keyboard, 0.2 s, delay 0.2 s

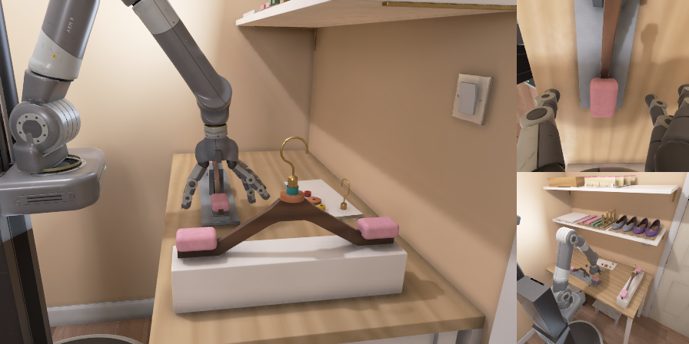R -99 412 1005, 4 100 1, 99 -4 17, 152, tips 0 -90 177, 30 123 157, 0 89 178, -30 122 159. Base. Camera 470, 1 32 95, 100 -2 0

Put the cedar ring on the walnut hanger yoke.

> d13 r23 w5 q1 x31 thumb 0 6 1 middle 0 -10 0
